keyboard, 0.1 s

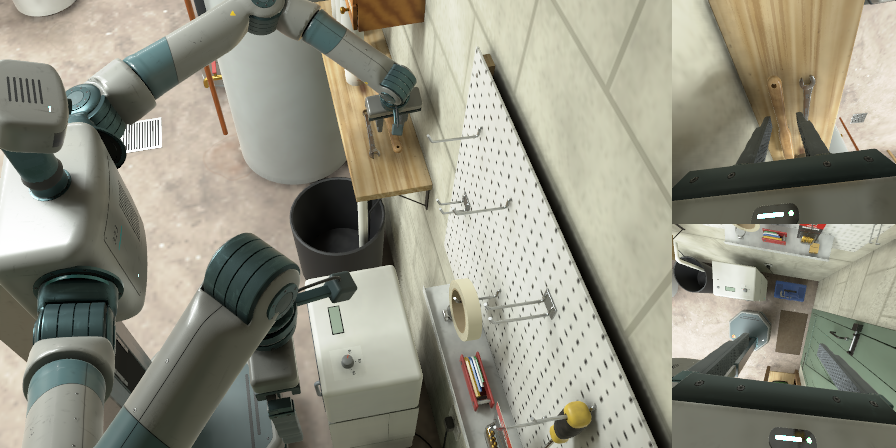R -105 776 292, 0 100 0, 17 0 -99, 128. L 76 1245 1156, -2 92 39, -98 5 -17, 46. Camera 1308, -4 83 56, 100 5 0

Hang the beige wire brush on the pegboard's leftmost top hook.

L> f7 w7
